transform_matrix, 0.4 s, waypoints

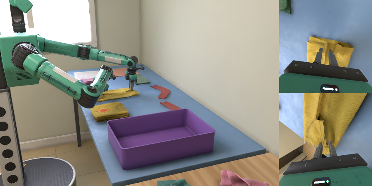R 481 -18 51, -27 43 -86, 46 -73 -51, 22. L 756 70 36, -1 18 -98, 5 -98 -18, 22. Base. Camera 166 -1900 740, 30 89 -34, 95 -32 -2
right matrix: 0.842 0.465 -0.273 0.481 0.539 -0.727 0.426 -0.018 0.000 -0.506 -0.863 0.051; gripper: 0.022
left matrix: 0.999 0.050 -0.014 0.756 0.052 -0.983 0.177 0.070 -0.005 -0.178 -0.984 0.036; gripper: 0.022
base: 0.000 0.000 0.000

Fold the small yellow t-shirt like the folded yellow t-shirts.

right matrix: 0.762 0.621 -0.187 0.501 0.646 -0.705 0.292 -0.044 0.049 -0.343 -0.938 0.097
left matrix: 0.995 -0.104 -0.005 0.759 -0.104 -0.994 0.033 0.077 -0.009 -0.032 -0.999 0.079
